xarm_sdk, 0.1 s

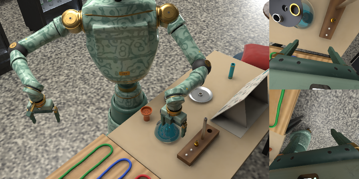R 415 -390 214, 0 0 -100, 0 -100 0, 110. L 492 228 193, -1 1 -100, 68 73 0, 102. Base. Camera 1341 94 1213, -75 -3 -67, 1 100 -6
right.set_servo_cartesian([415.1, -389.8, 213.6, 180.0, 0.0, 0.0])
right.set_gripper_position(850)
left.set_servo_cartesian([492.2, 228.5, 193.1, -179.9, -0.6, 137.0])
left.set_gripper_position(790)
base.move(0.0, 0.0, 0.0)

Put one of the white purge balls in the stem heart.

right.set_servo_cartesian([415.3, -389.9, 213.2, 180.0, 0.0, 0.0])
left.set_servo_cartesian([499.8, 276.7, 160.9, -180.2, -0.6, 150.8])
base.move(0.1, 0.2, 0.0)
